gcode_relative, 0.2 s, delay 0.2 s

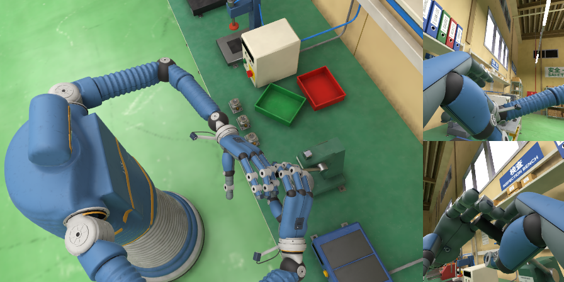R 673 -295 383, 3 97 -24, 59 18 79, 35, tips 26 46 198, 37 110 201, 7 105 200, -22 110 195. L 552 -322 395, -24 -89 -38, -50 45 -74, 154, tips 26 18 196, 37 -168 198, 7 -168 200, -23 -174 191. Camera 466 -688 1507, 4 47 -88, 93 -34 -14

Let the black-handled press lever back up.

T1 G91 G1 X-0.2 Y-0.1 Z0.5 A0.0 B0.0 C0.0 S17.9
T1 M100 (index) -0.4 -0.9 -0.5
T1 M100 (ring) 0.3 -1.5 -0.8
T2 G91 G1 X0.2 Y0.1 Z0.0
T2 M100 (ring) -0.3 1.0 0.6
